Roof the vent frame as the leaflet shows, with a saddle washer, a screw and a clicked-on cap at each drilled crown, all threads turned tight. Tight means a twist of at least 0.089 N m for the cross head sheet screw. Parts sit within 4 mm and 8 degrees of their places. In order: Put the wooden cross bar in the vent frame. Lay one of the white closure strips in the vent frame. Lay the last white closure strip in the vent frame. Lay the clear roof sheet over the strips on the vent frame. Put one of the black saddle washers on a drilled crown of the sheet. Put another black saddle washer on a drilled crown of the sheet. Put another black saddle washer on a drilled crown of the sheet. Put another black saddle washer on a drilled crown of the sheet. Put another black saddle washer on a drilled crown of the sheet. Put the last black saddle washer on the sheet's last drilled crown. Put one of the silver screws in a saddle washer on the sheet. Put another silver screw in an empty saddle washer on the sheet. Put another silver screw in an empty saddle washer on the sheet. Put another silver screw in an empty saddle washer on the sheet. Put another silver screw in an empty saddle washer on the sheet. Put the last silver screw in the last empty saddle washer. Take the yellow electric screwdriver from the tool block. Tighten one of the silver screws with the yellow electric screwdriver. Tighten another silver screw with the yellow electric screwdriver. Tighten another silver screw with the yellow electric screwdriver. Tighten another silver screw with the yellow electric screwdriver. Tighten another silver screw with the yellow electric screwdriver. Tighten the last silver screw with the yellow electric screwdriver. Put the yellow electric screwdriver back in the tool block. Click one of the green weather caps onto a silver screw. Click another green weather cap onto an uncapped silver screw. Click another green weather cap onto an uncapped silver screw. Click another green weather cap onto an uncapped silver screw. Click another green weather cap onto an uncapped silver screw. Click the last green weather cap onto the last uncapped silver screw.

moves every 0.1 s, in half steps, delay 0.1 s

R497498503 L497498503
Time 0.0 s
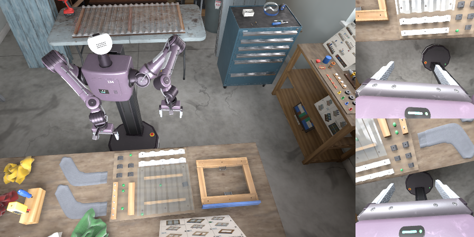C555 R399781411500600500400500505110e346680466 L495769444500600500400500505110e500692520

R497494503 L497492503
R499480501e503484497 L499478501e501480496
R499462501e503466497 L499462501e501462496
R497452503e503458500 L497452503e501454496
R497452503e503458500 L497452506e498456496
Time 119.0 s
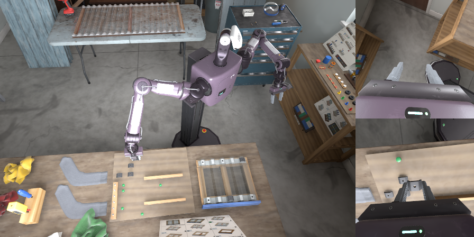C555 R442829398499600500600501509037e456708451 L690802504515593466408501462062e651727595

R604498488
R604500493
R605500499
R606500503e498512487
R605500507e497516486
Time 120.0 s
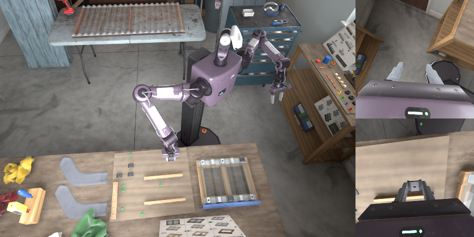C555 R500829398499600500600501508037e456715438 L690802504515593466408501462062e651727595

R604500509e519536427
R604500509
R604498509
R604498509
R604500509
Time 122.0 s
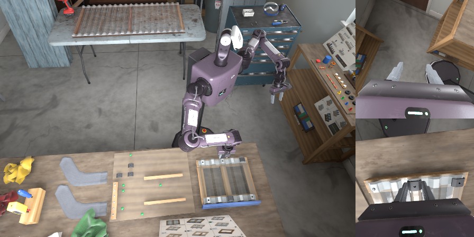C555 R584831405500600500600500508037e519736382 L690802504515593466408501462062e651728596

hold
hold
R494500500
hold
hold
hold
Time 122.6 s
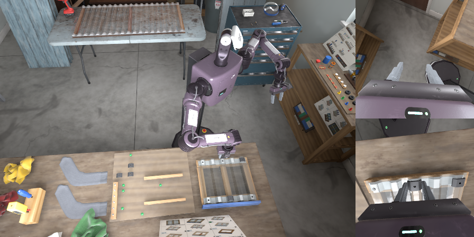C555 R583831405500600500600500508037e518736382 L690802504515593466408501462062e651728596

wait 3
R500506492
R499512483500498500500
R499518480
R499520480
R500518489
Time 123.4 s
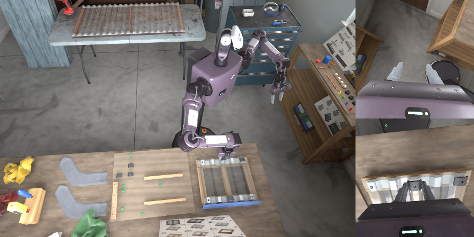C555 R584834401499600500600501508037e518737382 L690802504515593466408501462062e651728596

R498514496500500500510
R499514499500500500506
R499512501
R499508501
R497502500
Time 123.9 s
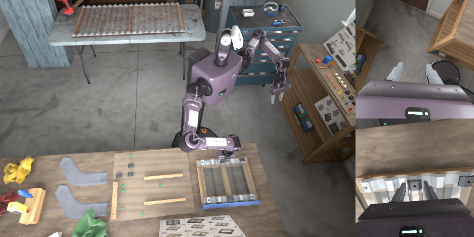C555 R584838400499600500600501509047e519739382 L690802504515593466408501462062e651728596

hold
hold
hold
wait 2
R497486500
R496470502500500500504
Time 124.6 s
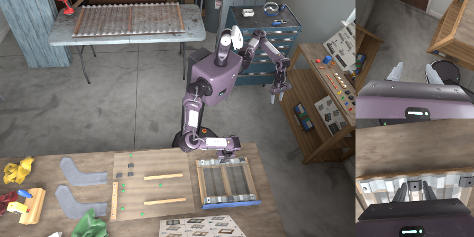C555 R584838400499600500600501508043e519739382 L690802504515593466408501462062e651728596

R486458501
R470456500
R436470498
R404490498
R389500496
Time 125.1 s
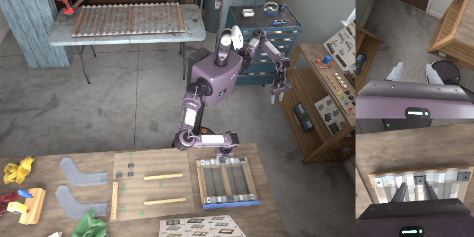C555 R577829400499600500600501508047e510735384 L691802504515593466408501462062e651728596

R387502496500498500500
R388500497
R392500498
R391500497
R391500497
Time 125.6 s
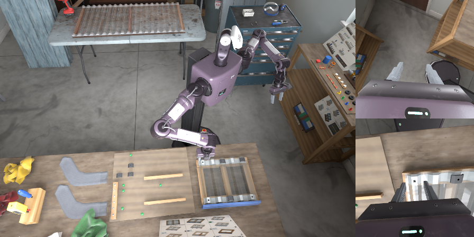C555 R547829399500600500600500509047e479731399 L690802504515593466408501462062e651728595

R390498498e420478603
R390498498500498500500e433480604
R391500497e446480605
R391500497
R391500497
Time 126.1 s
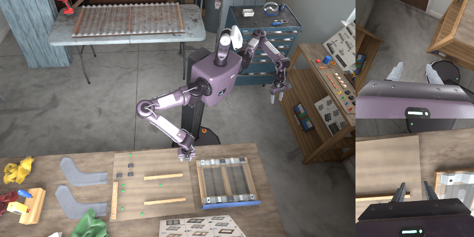C555 R517829398500600500599500510047e459725427 L690802504515593466408501462062e651727595

R391500497
R389500496e488478568
R391498497e491484565
R390498498e496484551
R390500498e500482535
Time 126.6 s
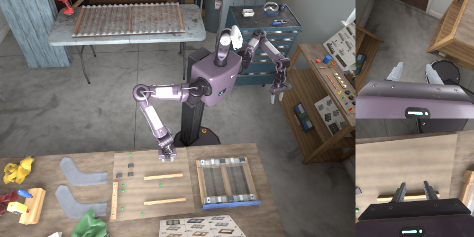C555 R484829396500600500599500510047e454718450 L690802504515593466408501462062e651727595

R391500497500498500500e501484525
R391500497e501490517
R391500497e500494508
R391500497
R391498497
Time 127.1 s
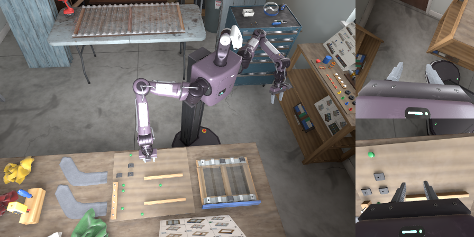C555 R456829395500600500599500511047e454715454 L690802504515593466408501462062e651727595

R394500497
R405510496e499512477
R421520497e499522472
R445532498e499526475
R469542501
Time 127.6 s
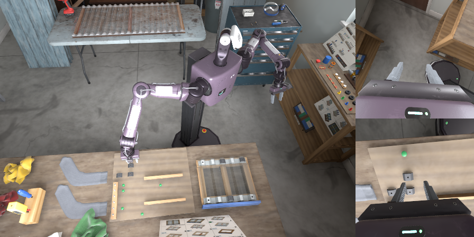C555 R429832394500600500599500511047e454717448 L690802504515593466408501462062e651727595

R486540501
R496530502
R501516501
hold
hold
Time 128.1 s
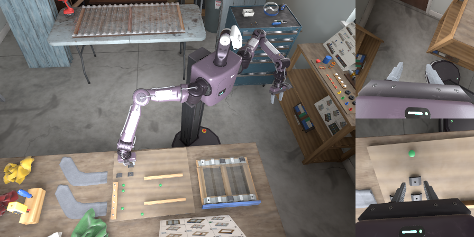C555 R425841394500600500599500511047e454722444 L690802504515593466408501462062e651727595

hold
hold
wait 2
R503498503
hold
hold
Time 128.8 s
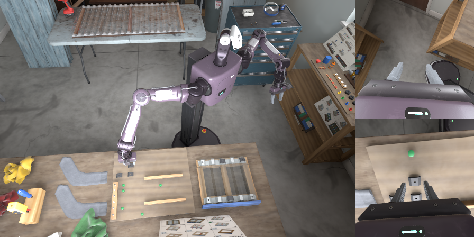C555 R425841394500600500599500511047e454722444 L690802504515593466408501462062e651727595

hold
R501508501
R503516503500502500500
R501520501
R499520501
R501520501
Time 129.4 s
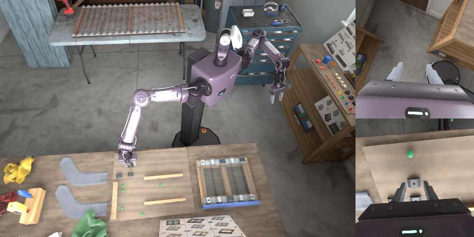C555 R426844394500600500599500510047e454725443 L690802504515593466408501462062e651727595

R501518501
hold
R500502500
hold
R500498503500500500460
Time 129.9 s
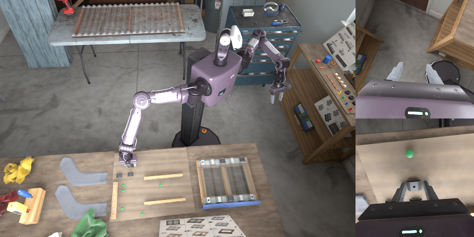C555 R426848394500600500599500510047e454726441 L690802504515593466408501462062e651727595

R500498503500500500460
R500498503500500500460
hold
R501500501500500500490
R500500500500500500490
R500498500500500500490
hold
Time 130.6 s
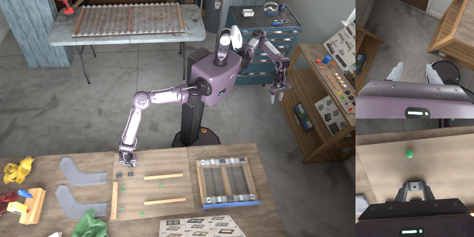C555 R426848394500600500599500510037e454726441 L690802504515593466408501462062e651727595

hold
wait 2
R500486503
R501472501
R501452501e497478524
R504438501e498468526
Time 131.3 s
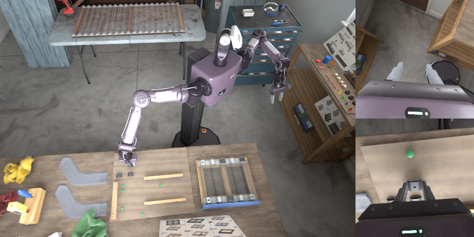C555 R426843394500600500599500510037e454724442 L690802504515593466408501462062e651727595

R523430505e500456533
R550432505e501458540
R578456507
R598486506
R606500506500502500500
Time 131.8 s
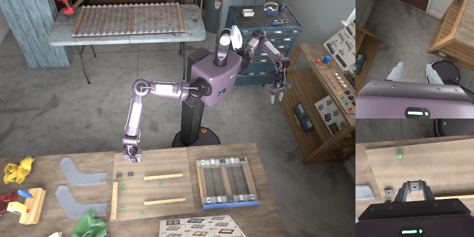C555 R439829395499600500599501510037e454715452 L690802504515593466408501462062e651728595

R608500504e499504513
R608500507e498508511
R606500509e499510499
R605500507e498510490
R606500506e499512477
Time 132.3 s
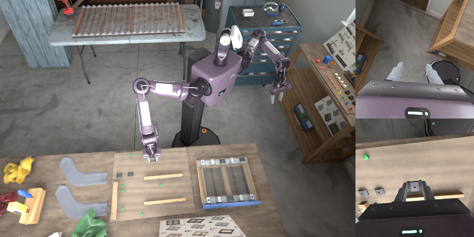C555 R468829397499600500600501509037e454715455 L690802504515593466408501462062e651727595

R606500506e499514469
R605500507e501518457
R605500507e502520450
R605500507500502497500e508520439
R605498507e514524426
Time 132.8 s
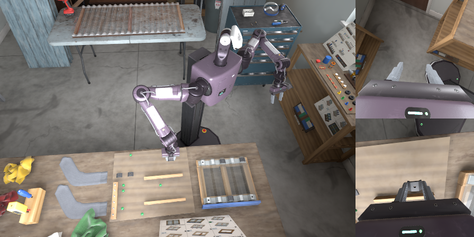C555 R497829399499600500600501509037e454719445 L690802504515593466408501462062e651727595

R605498507e521528416
R605500507
R605500507
R605500507
R604498506
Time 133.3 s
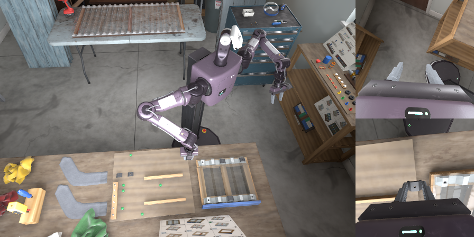C555 R527829400500600500600500508037e461726421 L690802504515593466408501462062e651727595

R597498508
R585500505
R557508504
R528512505
R507510504
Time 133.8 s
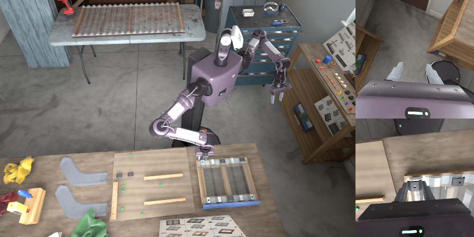C555 R549830402500600500600500508037e481731397 L690802504515593466408501462062e651727595

R499504501
hold
hold
hold
hold
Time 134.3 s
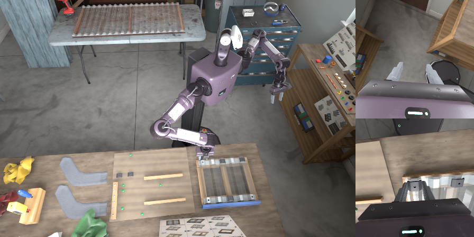C555 R549831402500600500600500508037e482732397 L690802504515593466408501462062e651727595

hold
R497498500
hold
hold
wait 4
R498506493
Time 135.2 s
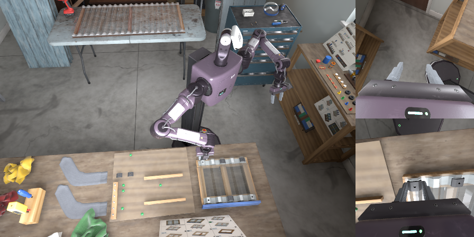C555 R549831401500600500600500508037e482731397 L690802504515593466408501462062e651727595

R499514486
R499518483
R499520483
R498518490
R499516499500500500510
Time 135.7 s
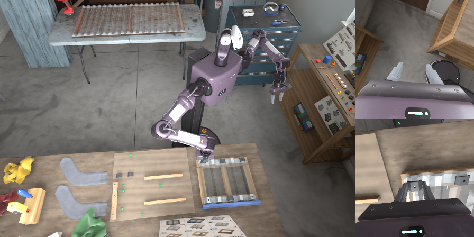C555 R549835397500600500600500508037e483732396 L690802504515593466408501462062e651727595

R500514500500500500506
R500512500
R499506501
hold
hold
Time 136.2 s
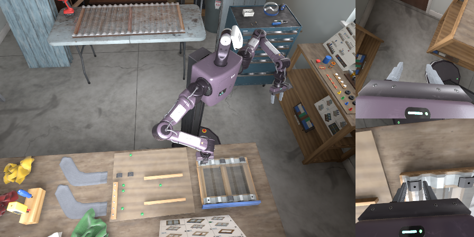C555 R549838397500600500600500509043e484733395 L690802504515593466408501462062e651727595

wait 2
R499488499
R497474500500500500504
R492460500
R479454499
R447468495
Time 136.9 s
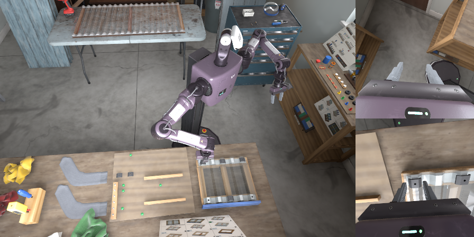C555 R549833397500600500600500509043e482732397 L690802504515593466408501462062e651727595

R415488489
R399500485e425484583
R398500484e435488587
R399500485500498500500
R399500485
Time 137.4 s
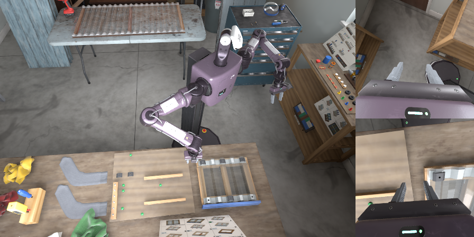C555 R527829394500600500600500509047e465728416 L690802504515593466408501462062e651728595

R398500487
R398498487e474486569
R396498485e481486562
R398500487e486486553
R399500485e492490541
